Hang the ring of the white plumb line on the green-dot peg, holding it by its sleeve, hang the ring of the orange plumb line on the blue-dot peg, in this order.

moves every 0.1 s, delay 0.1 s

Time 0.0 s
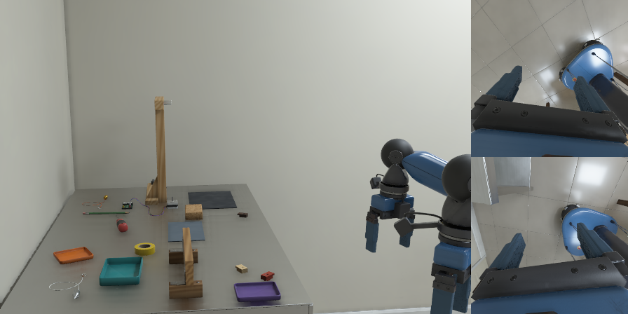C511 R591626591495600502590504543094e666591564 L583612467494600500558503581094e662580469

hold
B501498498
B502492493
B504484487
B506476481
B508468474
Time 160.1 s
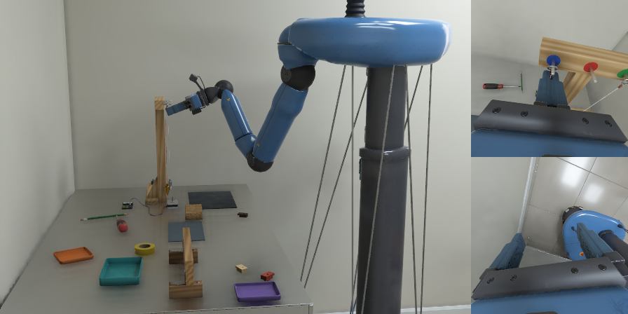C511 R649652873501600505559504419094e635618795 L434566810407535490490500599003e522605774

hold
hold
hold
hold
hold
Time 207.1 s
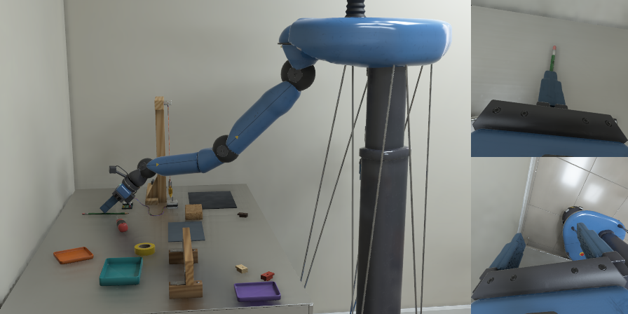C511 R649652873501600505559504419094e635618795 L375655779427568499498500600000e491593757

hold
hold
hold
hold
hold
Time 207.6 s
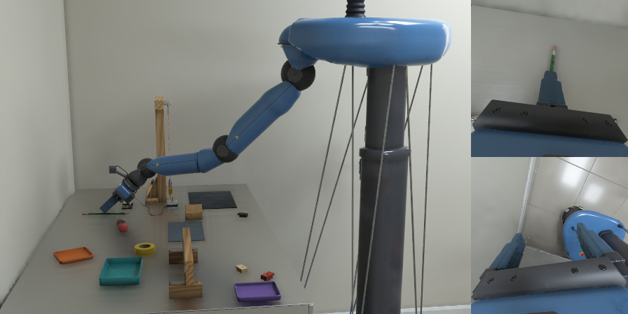C511 R649652873501600505559504419094e635618795 L375655779427568499498500600000e491593757

hold
hold
hold
hold
hold
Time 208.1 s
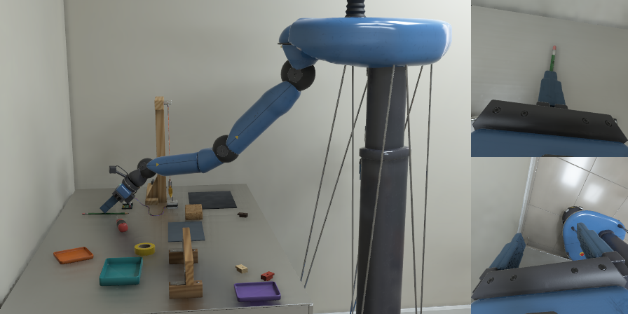C511 R649652873501600505559504419094e635618795 L375655779427568499498500600000e491593757

hold
hold
hold
hold
hold
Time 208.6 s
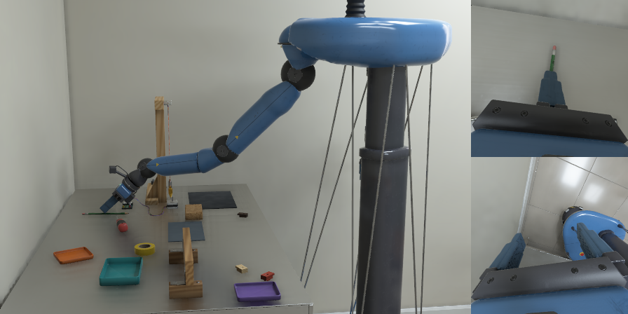C511 R649652873501600505559504419094e635618795 L375655779427568499498500600000e491593757

hold
hold
hold
hold
hold
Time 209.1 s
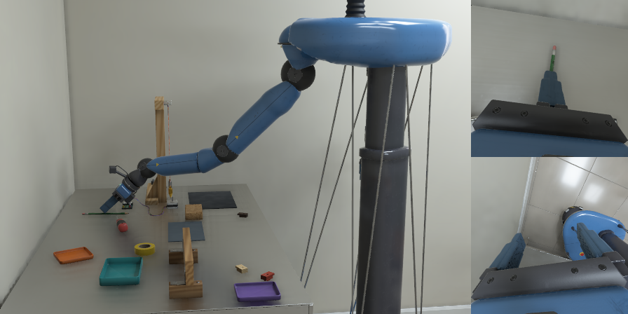C511 R649652873501600505559504419094e635618795 L375655779427568499498500600000e491593757

hold
hold
hold
hold
hold
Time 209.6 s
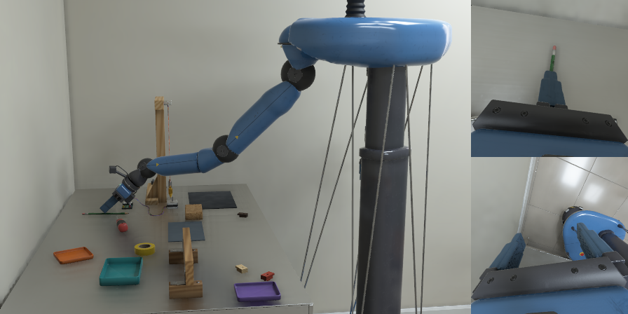C511 R649652873501600505559504419094e635618795 L375655779427568499498500600000e491593757

hold
hold
hold
hold
hold
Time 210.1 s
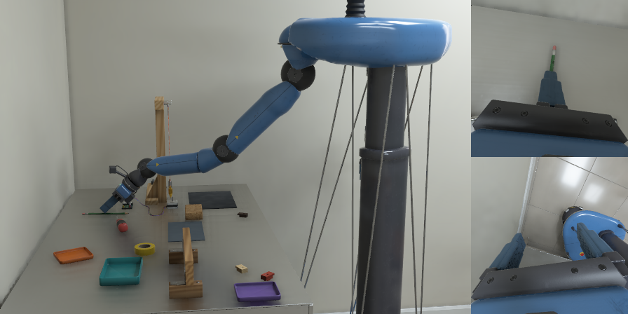C511 R649652873501600505559504419094e635618795 L375655779427568499498500600000e491593757

hold
hold
hold
hold
L500501500
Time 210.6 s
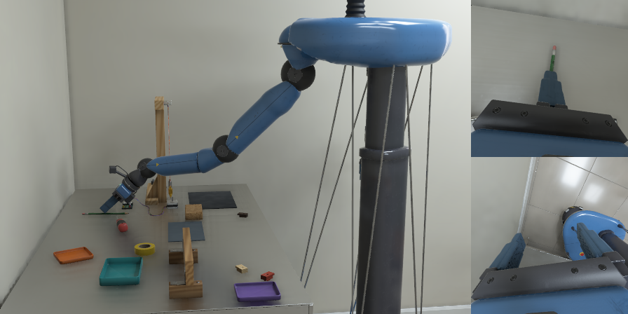C511 R649652873501600505559504419094e635618795 L375655779427568499498500600000e491593757

L500502499
L500501499
L500500499
L500497500
L500494500500500500520
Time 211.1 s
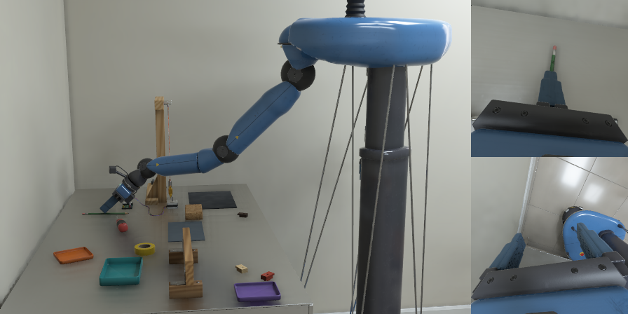C511 R649652873501600505559504419094e635618795 L375655779427568499498500600000e491593757

L500491501
L501489500500499500500
L502482498500498501500
L506476496500497501540
L513471492500497501540
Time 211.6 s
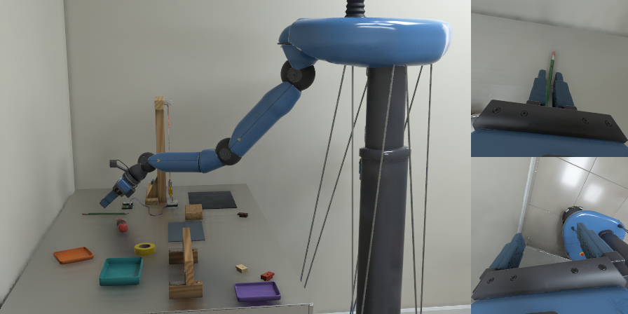C511 R649652873501600505559504419094e635618795 L376648778426567497496500600023e494595756

L519466488500496501539
L525465483500496501500
L529464481499496501500
L531464479499496501500
L530465480500496502500
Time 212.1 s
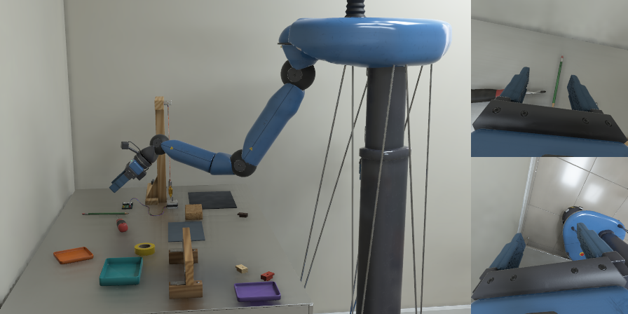C511 R649652873501600505559504419094e635618795 L389629770425566492490500599069e506605752

L526469481500496501500
L522474484500497501500
L516481489500498501500
L510489493
L504494496499499500500
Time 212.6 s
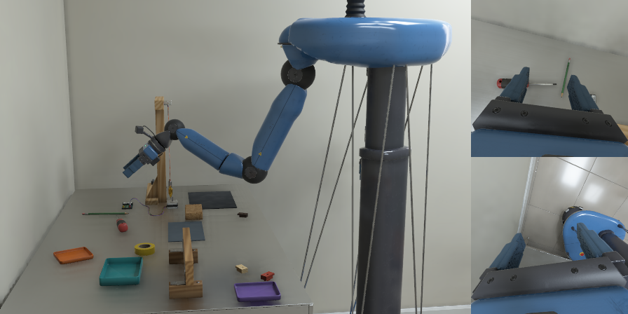C511 R649652873501600505559504419094e635618795 L401614762424564489485500599069e515610748

hold
hold
hold
hold
hold
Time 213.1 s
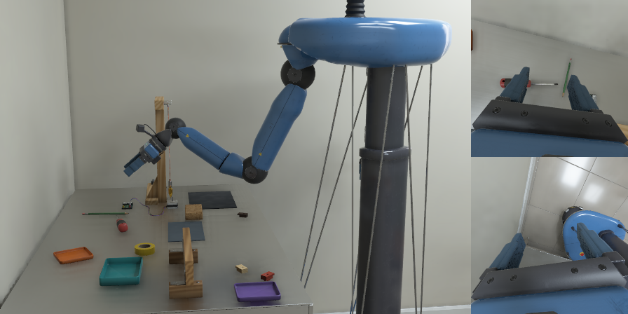C511 R649652873501600505559504419094e635618795 L402614761424564487484500599069e516610748

hold
hold
hold
hold
hold
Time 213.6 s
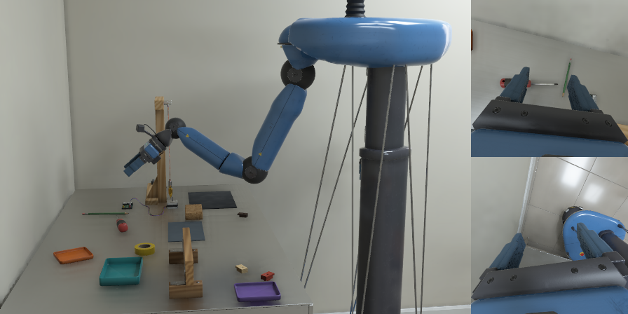C511 R649652873501600505559504419094e635618795 L402614761424564487484500599069e516610748

hold
hold
hold
hold
hold
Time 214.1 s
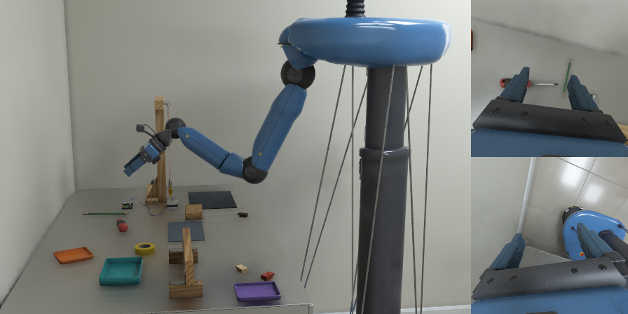C511 R649652873501600505559504419094e635618795 L402614761424564487484500599069e516610748

hold
hold
hold
hold
hold
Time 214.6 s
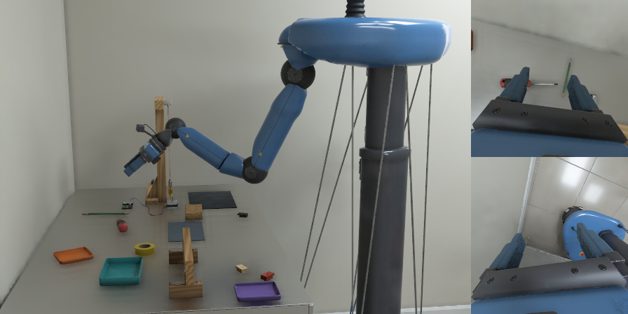C511 R649652873501600505559504419094e635618795 L402614761424564487484500599069e516610748

hold
hold
hold
hold
hold
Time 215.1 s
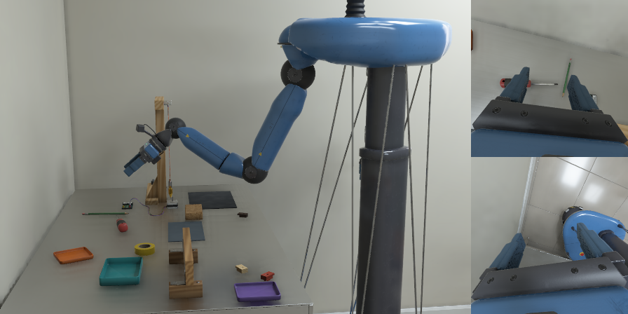C511 R649652873501600505559504419094e635618795 L402614761424564487484500599069e516610748

hold
hold
hold
hold
hold
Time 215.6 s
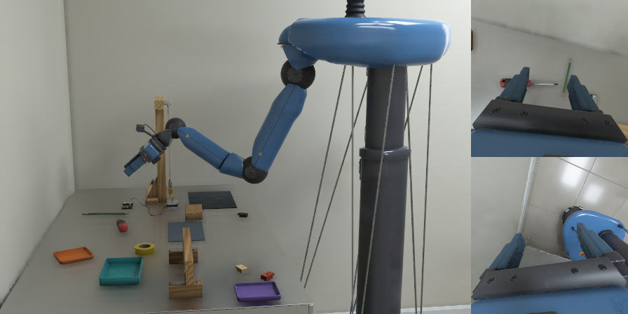C511 R649652873501600505559504419094e635618795 L402614761424564487484500599069e516610748

hold
hold
hold
hold
hold
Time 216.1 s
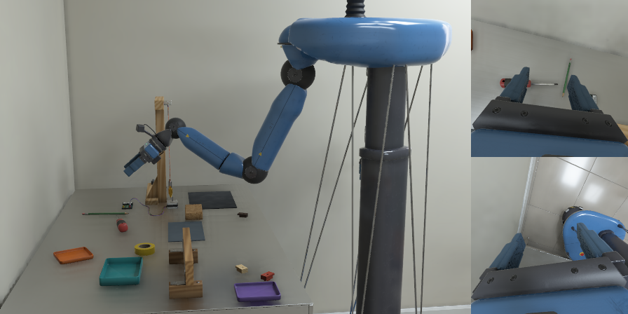C511 R649652873501600505559504419094e635618795 L402614761424564487484500599069e516610748

hold
hold
hold
hold
hold
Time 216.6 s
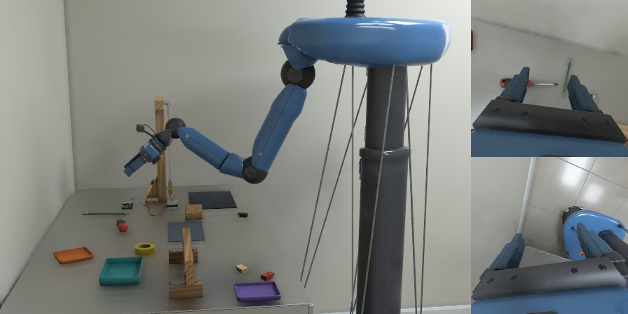C511 R649652873501600505559504419094e635618795 L402614761424564487484500599069e516610748

hold
hold
hold
hold
hold
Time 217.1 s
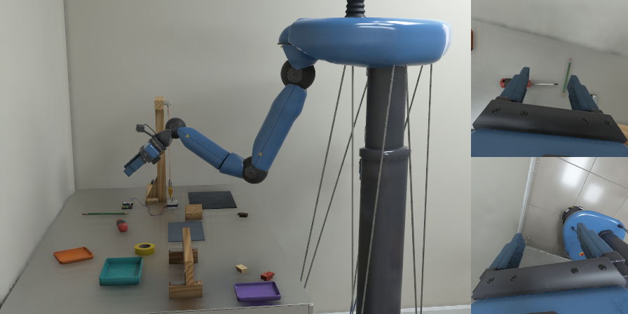C511 R649652873501600505559504419094e635618795 L402614761424564487484500599069e516610748

hold
hold
hold
hold
hold
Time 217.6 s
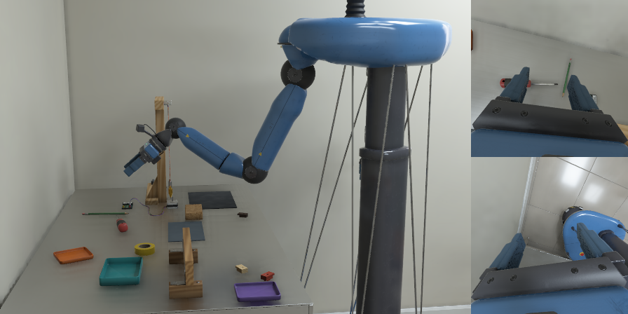C511 R649652873501600505559504419094e635618795 L402614761424564487484500599069e516610748

hold
hold
hold
hold
hold
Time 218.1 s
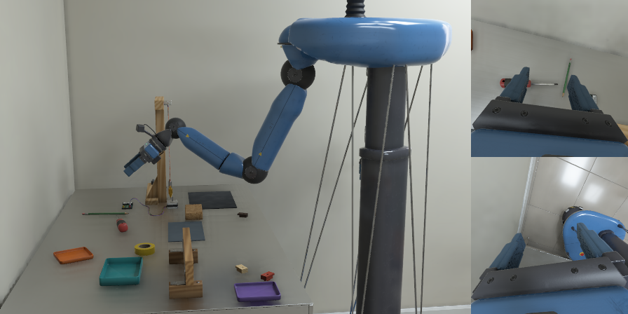C511 R649652873501600505559504419094e635618795 L402614761424564487484500599069e516610748

hold
hold
hold
hold
hold
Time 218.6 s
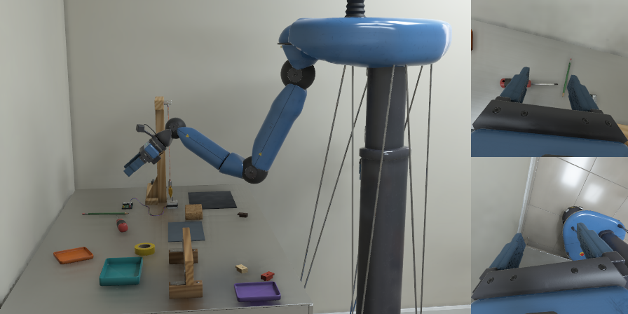C511 R649652873501600505559504419094e635618795 L402614761424564487484500599069e516610748

hold
hold
hold
hold
hold
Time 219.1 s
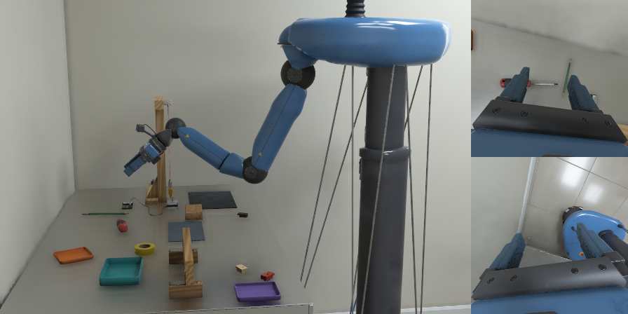C511 R649652873501600505559504419094e635618795 L402614761424564487484500599069e516610748

hold
hold
hold
hold
hold
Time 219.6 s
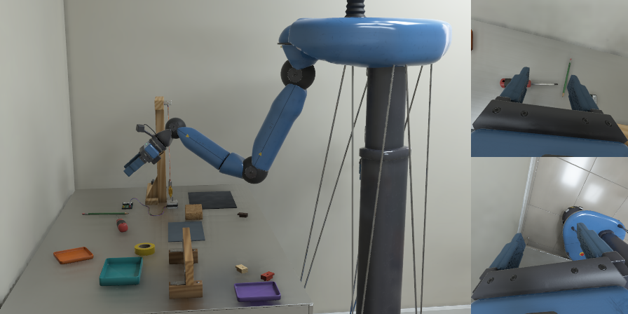C511 R649652873501600505559504419094e635618795 L402614761424564487484500599069e516610748

hold
hold
hold
hold
hold
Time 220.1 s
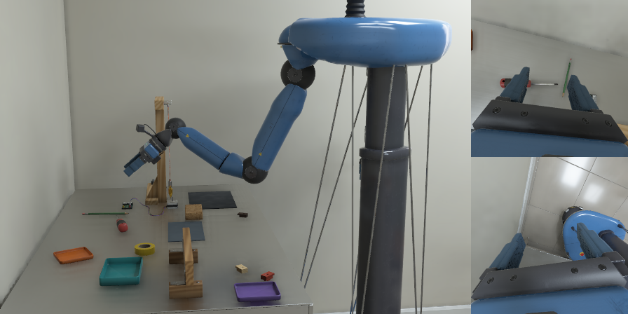C511 R649652873501600505559504419094e635618795 L402614761424564487484500599069e516610748

hold
hold
hold
hold
hold
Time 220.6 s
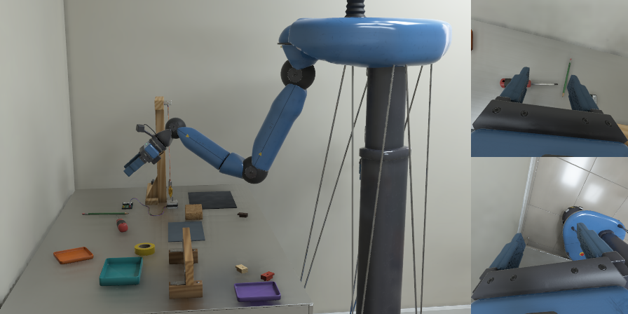C511 R649652873501600505559504419094e635618795 L402614761424564487484500599069e516610748

hold
hold
hold
hold
hold
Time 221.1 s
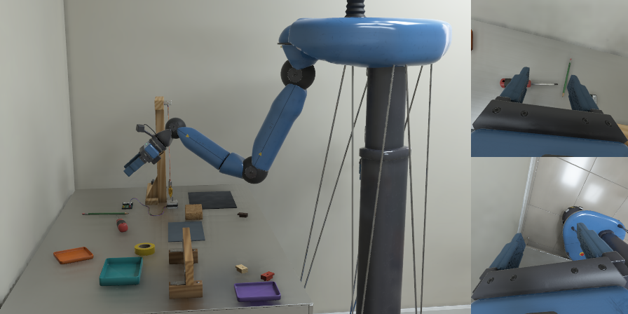C511 R649652873501600505559504419094e635618795 L402614761424564487484500599069e516610748

hold
hold
hold
hold
hold
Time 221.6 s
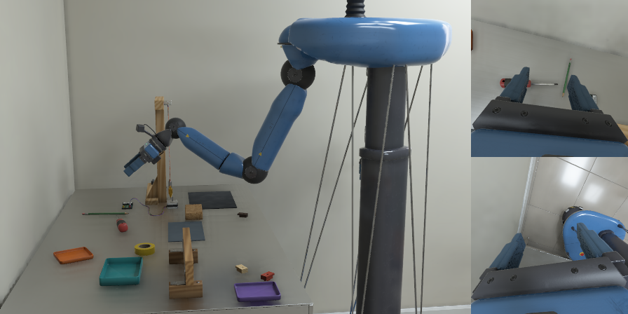C511 R649652873501600505559504419094e635618795 L402614761424564487484500599069e516610748

done
